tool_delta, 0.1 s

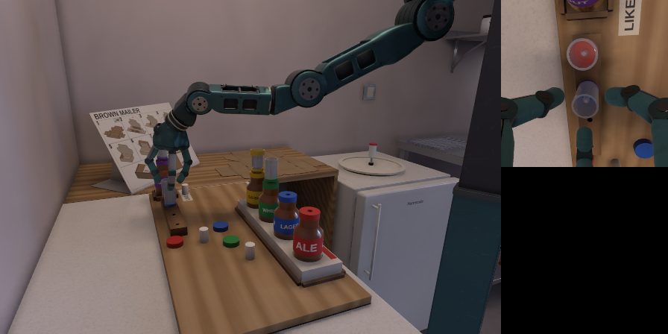R -219 288 839, -12 99 3, 97 12 -21, 50, tips 0 -33 152, 29 17 152, -29 17 153. Base. Camera 1314, 0 28 96, 100 0 0

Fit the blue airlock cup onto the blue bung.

R500502514500500500491t500505500i496498500m505497500 B500500500
